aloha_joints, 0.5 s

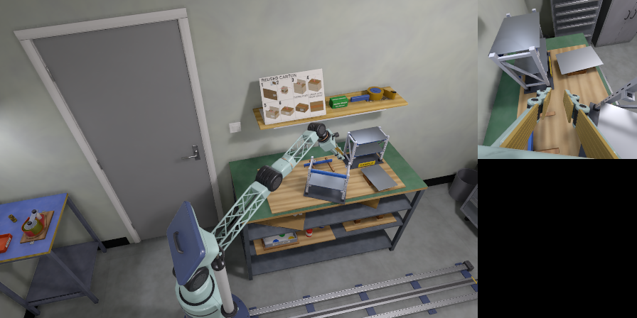R joints -3 -77 1 -21 -73 53, -1233 61 212, -51 32 -80, 72 68 -18, 34. Torso joints 68. Base. Camera 278 771 1678, -47 -56 -68, -72 69 -8
[-0.044, -1.352, 0.019, -0.370, -1.276, 0.928, 0.19, 0.068, 0.000, 0.000, 0.000]

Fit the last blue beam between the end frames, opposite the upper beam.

[-0.044, -1.370, 0.077, -0.366, -1.314, 0.913, 0.19, 0.022, 0.000, 0.000, 0.000]
